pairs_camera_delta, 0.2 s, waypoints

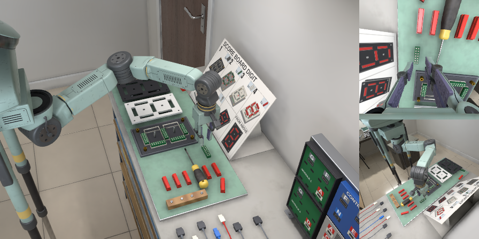R 91 65 1449, -1 74 67, -90 29 -32, 29. Base. Camera 1115, 0 -74 -67

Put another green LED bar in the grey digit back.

position x=+10 y=+13 z=+8 rotation rx=-0.2 ry=+4.4 rz=+3.7 | base forward=+0 left=+0 turn_left=+0.0
